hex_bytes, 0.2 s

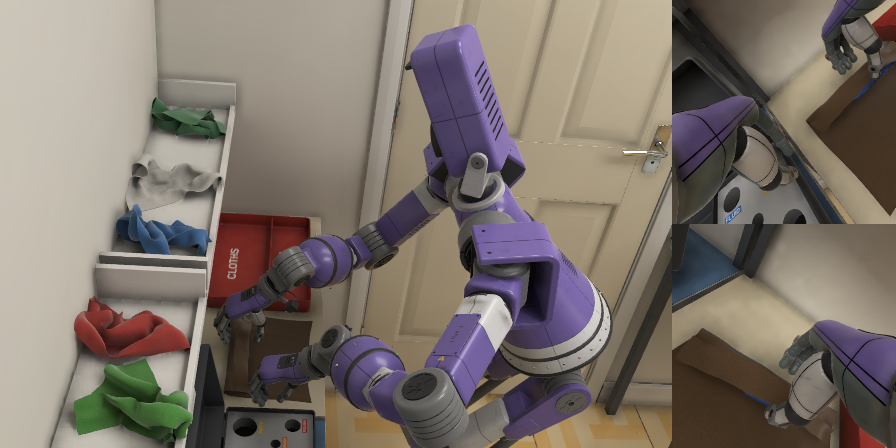R -92 1259 1262, 0 100 0, -100 0 -5, 50, tips 15 14 124, 21 80 125, 4 79 125, -13 80 121. L -11 1227 1075, -11 99 2, 98 12 -18, 15, tips 15 -32 124, 21 -61 125, 4 -62 125, -12 -63 121. Base. Camera 1305, 6 59 80, 100 -9 0

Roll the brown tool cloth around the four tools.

7337067AD7FB80181C7A58008008008008008008008008008008008008E08788317B3807783DBD80180E80B80080080080082480D8007FA800800800800
